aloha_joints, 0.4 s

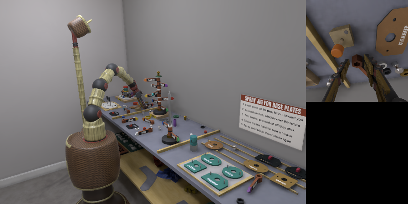R joints -55 39 17 67 -27 44 68, 563 598 36, 41 3 -91, -7 100 0, 46. Torso joints 88. Base. Camera 23 -1661 761, 26 92 -28, 96 -29 -5
[-0.952, 0.677, 0.298, 1.171, -0.468, 0.772, 1.186, 0.35, 0.088, 0.000, 0.000, 0.000]

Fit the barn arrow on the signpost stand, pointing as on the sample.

[-0.952, 0.677, 0.298, 1.171, -0.468, 0.772, 1.186, 0.17, 0.088, 0.000, 0.000, 0.000]
